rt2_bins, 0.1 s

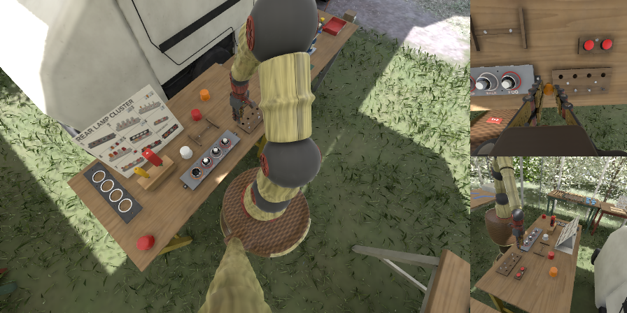R 455 -203 130, 0 -1 -100, 23 -97 1, 23. Base. Camera 23 154 895, 31 -24 -92, -60 -80 0

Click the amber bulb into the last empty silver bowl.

0 123 147 128 128 128 128 255 128 128 128
